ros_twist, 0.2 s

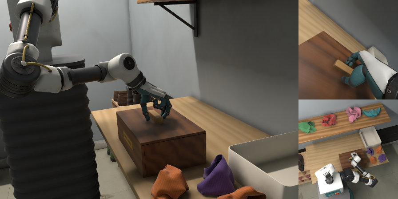R 341 -353 133, 2 0 -100, 100 -2 2, 41, tips 15 18 124, 24 75 126, 7 75 126, -10 41 58, -22 40 52. Base. Camera 7 -1289 476, 31 91 -27, 94 -33 -6

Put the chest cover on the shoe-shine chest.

twist: {linear: {x: 0.003, y: 0.001, z: 0.014}, angular: {x: 0.00, y: 0.00, z: 0.00}}
gripper: {position: 0.086}
thumb: {thumb_x: 0.000, thumb_y: -0.044, thumb_z: 0.000}
index: {index_x: -0.004, index_y: 0.050, index_z: 0.002}
middle: {middle_x: 0.000, middle_y: 0.069, middle_z: 0.002}
ring: {ring_x: 0.000, ring_y: 0.004, ring_z: 0.017}
little: {little_x: -0.005, little_y: 0.004, little_z: 0.006}
cmd_vel: {linear: {x: 0.000, y: 0.000}, angular: {z: 0.00}}
